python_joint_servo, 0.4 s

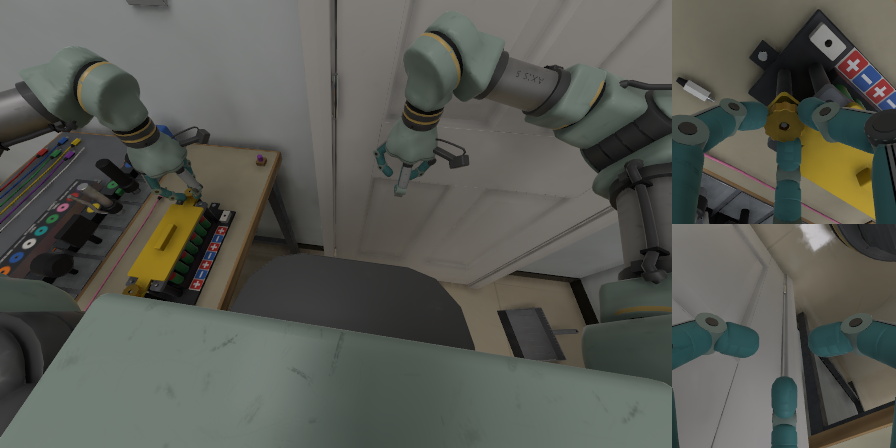R joints 90 25 -80 109 -130 124 105, 448 -77 139, 0 -1 -100, -43 90 -1, 36, tips 0 -26 132, 23 12 132, -22 13 132. L joints 101 77 -99 120 -123 110 -102, 379 402 103, 0 0 -100, -33 -95 0, 22, tips 0 19 146, 14 -13 146, -18 -6 146. Torso joints 299. Base. Camera 93 12 518, 51 7 -86, 14 -99 0
right.servo_j([1.577, 0.443, -1.400, 1.904, -2.269, 2.158, 1.837])
right.gripper.move(0.036)
right.move_thumb(0.000, -0.026, 0.132)
right.move_index(0.023, 0.012, 0.132)
right.move_middle(-0.022, 0.013, 0.132)
left.servo_j([1.756, 1.349, -1.721, 2.097, -2.146, 1.915, -1.774])
left.gripper.move(0.022)
left.move_thumb(0.000, 0.019, 0.146)
left.move_index(0.014, -0.013, 0.146)
left.move_middle(-0.018, -0.006, 0.146)
torso.move(0.299)
base.move(0.000, 0.000, 0.000)

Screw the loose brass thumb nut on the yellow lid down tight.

right.servo_j([1.576, 0.443, -1.400, 1.903, -2.269, 2.158, 1.835])
right.move_index(0.022, 0.012, 0.132)
right.move_middle(-0.022, 0.014, 0.132)
left.servo_j([1.750, 1.347, -1.714, 2.093, -2.146, 1.918, -1.750])
left.gripper.move(0.007)
left.move_thumb(-0.001, 0.006, 0.140)
left.move_index(0.003, 0.008, 0.135)
left.move_middle(0.004, -0.004, 0.136)
